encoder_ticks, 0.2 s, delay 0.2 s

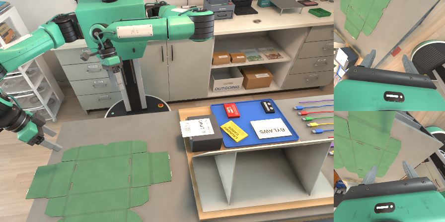R joints 88 42 -79 75 -73 91 -81, 686 -244 123, -8 36 -93, -90 -43 -9, 76. L joints 103 15 -89 117 82 -97 35, 477 -17 160, 38 7 -92, -84 -40 -37, 79. Torso joints 510. Base. Camera 1164 92 659, -70 9 -71, 18 98 -5
3052,2523,1145,2906,1212,3080,1121,76,3220,2222,1039,3382,2983,946,2450,79,510,0,0,2048

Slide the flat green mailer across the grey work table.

3043,2358,1157,2648,1221,3004,1290,66,3219,2158,984,3424,2842,995,2296,71,510,0,0,2048
